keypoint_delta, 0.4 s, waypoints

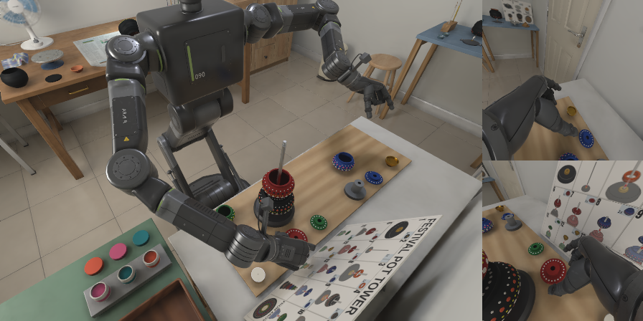R 149 676 323, 24 79 57, 92 0 -39, 58, tips 15 -3 125, 15 97 126, 6 44 74, -10 41 66, -22 39 60. L 480 519 723, 34 67 -66, -89 0 -46, 64, tips 15 7 124, 15 -100 125, 6 -44 74, -10 -40 66, -21 -39 60. Base. Camera 1515, 0 73 68, 100 1 0

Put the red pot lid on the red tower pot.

R508533516508500497492500504t500504500i500496500m500500500r500499499l500500500 L500500500505501502497501498t500500500i500500500m500500500r500501499l500500499 B500500500
